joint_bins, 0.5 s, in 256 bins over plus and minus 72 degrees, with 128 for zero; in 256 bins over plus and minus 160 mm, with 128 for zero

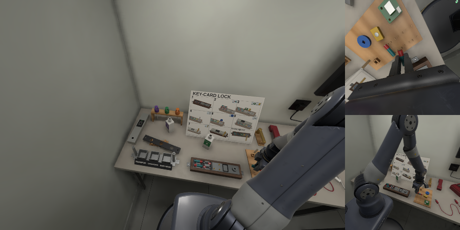R joints 38 42 105 0 32 -109, 362 -231 64, 1 0 -100, -95 32 -1, 12. Torso joints 503. Base. Camera 19 166 768, 67 12 -73, 17 -98 0

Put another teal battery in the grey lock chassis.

110 117 145 129 122 245 0 128 128 128 128
